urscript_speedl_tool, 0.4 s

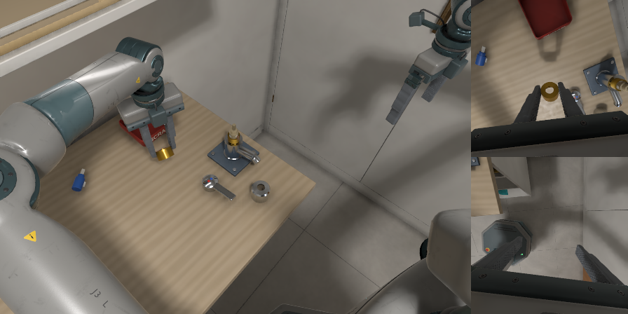R 441 567 573, 0 100 0, 82 0 57, 128. L -170 640 496, -1 100 0, 85 0 53, 41. Base. Camera 771, 1 81 59, 100 -2 0

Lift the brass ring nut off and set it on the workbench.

speedl(in_tool([0.000, 0.000, 0.000, 0.00, 0.00, 0.00]), a=5) # right
rq_move(0) # right
speedl(in_tool([-0.068, 0.223, -0.054, 0.01, 0.00, -0.34]), a=5) # left
rq_move(192) # left
set_base([0.000, 0.000, 0.000])
